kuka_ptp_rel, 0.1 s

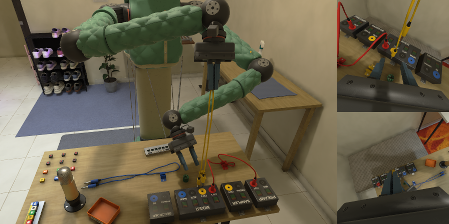R joints 90 15 -74 86 -124 98 73, 924 72 515, 53 -9 -85, -17 -99 0, 3. L joints 71 27 -99 99 -160 86 105, 853 51 108, 72 27 -64, 35 -94 0, 44. Torso joints 776. Base. Camera 1482 -157 817, -82 14 -56, 17 99 1

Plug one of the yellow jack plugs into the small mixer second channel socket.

R: GRIP(0.0)
